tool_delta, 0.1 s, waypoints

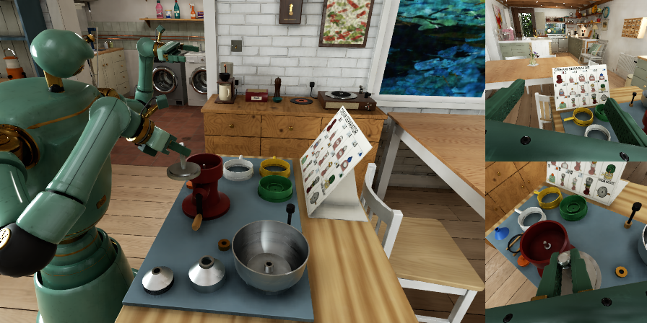R -155 323 697, 59 62 51, 66 -1 -75, 13. L -220 144 1271, 94 7 -32, -33 22 -92, 110. Base. Camera 593, 0 45 89, 100 -1 0

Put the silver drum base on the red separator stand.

R555456555500501501494 L500500500500500500500 B500500500
